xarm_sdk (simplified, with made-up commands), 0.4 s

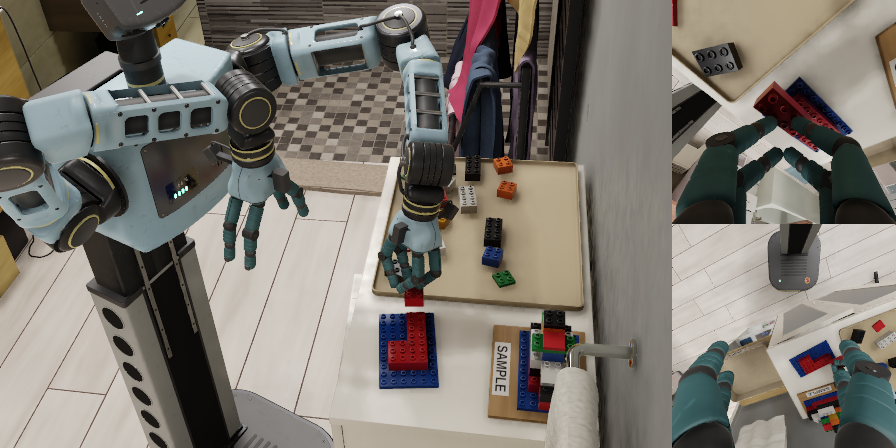R 338 -85 285, 0 0 -100, 0 100 0, 112, tips 19 -66 131, 19 66 131, -19 66 131, -19 -66 131. L 470 85 96, -8 -23 -97, 96 -28 -1, 14, tips 18 15 131, 19 -15 131, -19 -9 128, -19 7 129. Base. Camera 984 -759 1062, -47 61 -64, 83 55 -8
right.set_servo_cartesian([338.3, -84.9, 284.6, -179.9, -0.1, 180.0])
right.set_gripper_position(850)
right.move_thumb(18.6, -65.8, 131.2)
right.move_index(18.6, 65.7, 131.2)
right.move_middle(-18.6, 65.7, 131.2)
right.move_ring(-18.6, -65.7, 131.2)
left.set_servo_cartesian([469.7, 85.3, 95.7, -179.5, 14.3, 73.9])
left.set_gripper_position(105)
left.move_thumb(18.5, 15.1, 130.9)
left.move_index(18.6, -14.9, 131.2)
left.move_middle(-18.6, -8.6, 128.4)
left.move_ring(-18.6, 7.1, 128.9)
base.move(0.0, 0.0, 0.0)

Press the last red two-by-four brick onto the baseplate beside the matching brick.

right.set_servo_cartesian([338.3, -85.3, 284.6, -180.0, -0.1, 180.0])
left.set_servo_cartesian([465.6, 27.4, 78.8, -179.5, 14.7, 76.4])
left.set_gripper_position(0)
left.move_thumb(18.5, 8.1, 128.8)
left.move_index(18.6, -2.9, 126.7)
left.move_middle(-18.6, -5.9, 127.7)
left.move_ring(-18.6, 3.5, 127.0)
base.move(0.0, -0.1, 0.0)
